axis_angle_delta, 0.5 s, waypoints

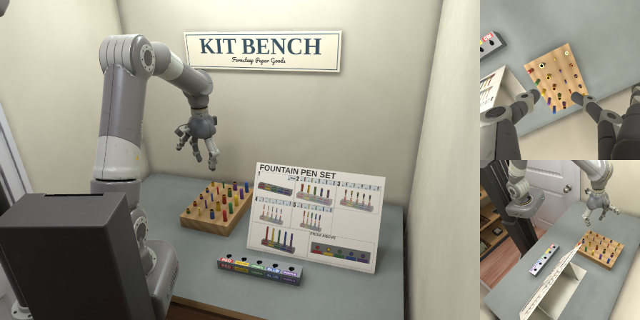R 604 -102 259, 3 3 -100, 73 68 4, 58, tips 0 -50 176, 30 125 157, 0 31 178, -30 125 156. Base. Camera -603 -364 875, 89 10 -45, 8 -100 -6

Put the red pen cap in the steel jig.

position: 2.3 -2.8 -6.8; rotation: 0.02 -0.06 -1.00 19.8; gripper: 3.5; thumb: 0.0 1.6 -0.1; index: 0.0 -0.3 0.3; middle: 0.0 -1.3 -0.3; ring: 0.0 -0.3 0.3
base: 0.0 0.0 0.0
